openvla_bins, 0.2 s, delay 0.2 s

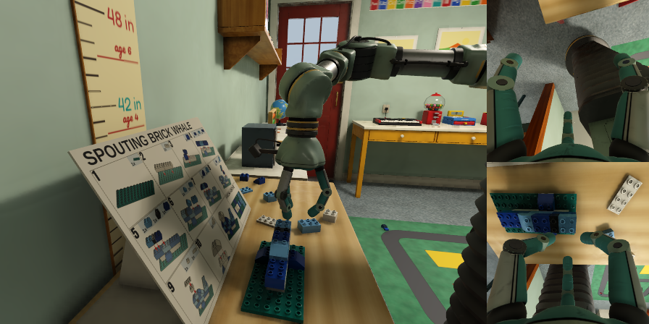R 108 95 528, -2 98 21, 69 -14 72, 46, tips 0 -31 146, 27 15 146, -27 15 146. L 328 -55 236, 0 96 27, -11 -27 96, 142, tips 0 82 147, 71 -41 147, -71 -41 147. Base. Camera 334, 0 -96 -27

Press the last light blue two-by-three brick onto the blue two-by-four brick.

140 135 152 131 165 134 82 128 128 128 128 128 128 128 128 128 128 128 128 128 128 128 255 128 128 128 128 128 128 128 128 128 128 128 128
